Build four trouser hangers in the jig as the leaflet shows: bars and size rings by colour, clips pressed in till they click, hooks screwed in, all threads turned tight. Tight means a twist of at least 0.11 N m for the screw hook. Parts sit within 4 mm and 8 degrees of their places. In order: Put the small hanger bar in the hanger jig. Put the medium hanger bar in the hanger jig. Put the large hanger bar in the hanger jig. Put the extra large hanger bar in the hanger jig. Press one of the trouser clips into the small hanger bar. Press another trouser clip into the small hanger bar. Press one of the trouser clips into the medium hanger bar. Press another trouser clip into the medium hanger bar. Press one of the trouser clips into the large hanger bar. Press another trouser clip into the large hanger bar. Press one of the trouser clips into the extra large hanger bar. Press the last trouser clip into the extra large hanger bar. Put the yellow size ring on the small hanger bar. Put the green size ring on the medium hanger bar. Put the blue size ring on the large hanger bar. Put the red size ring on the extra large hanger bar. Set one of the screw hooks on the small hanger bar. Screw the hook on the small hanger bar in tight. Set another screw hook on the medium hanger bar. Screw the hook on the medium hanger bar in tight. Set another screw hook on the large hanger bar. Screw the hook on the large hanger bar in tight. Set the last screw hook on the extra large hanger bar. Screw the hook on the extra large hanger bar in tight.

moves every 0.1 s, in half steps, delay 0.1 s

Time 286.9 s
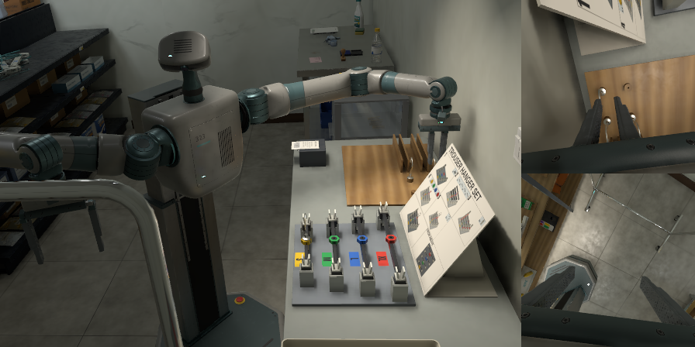C527 R373675497500600500403500474128e305621546 L638710646499600500401499511024e582651709

L513514503
hold
hold
hold
hold
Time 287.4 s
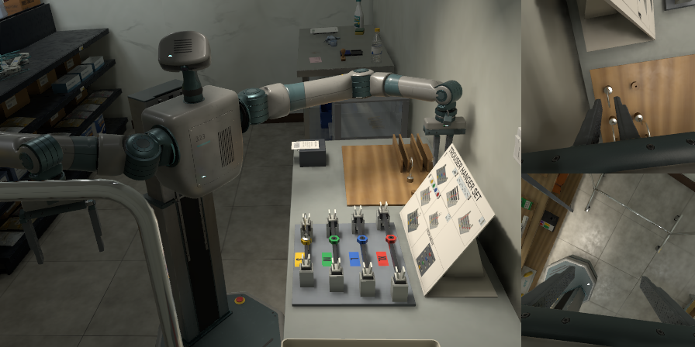C527 R373675497500600500403500474128e304621546 L642713647500600500401500510024e582652707

hold
L497498500
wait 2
L497510500e499494499
L497524500e500504503
L499544501e500512503
L499560501e500520500
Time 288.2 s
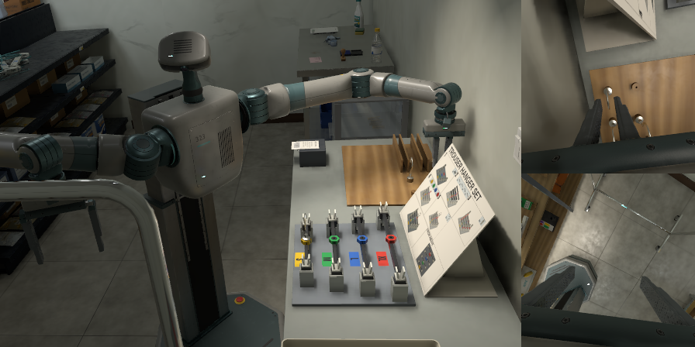C527 R373675497500600500403500474128e305621546 L642715647500600500401500510024e582651707

L499568501
L499564501
L499554501
L499542501
L497528500
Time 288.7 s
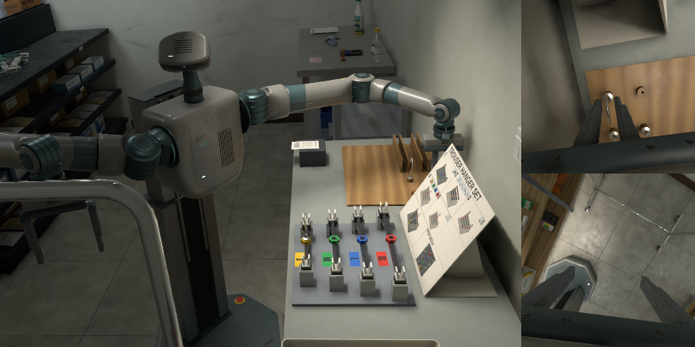C527 R373675497500600500403500474128e305621546 L642729647500600500401500510024e582656707

L497518500
hold
hold
hold
L499498501500500500476
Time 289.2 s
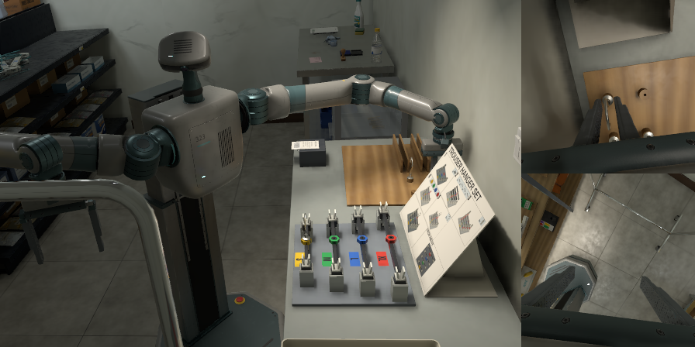C527 R373675497500600500403500474128e305621546 L642732647500600500401500510024e582658707

hold
hold
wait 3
L499480501
L499458501
L499422501
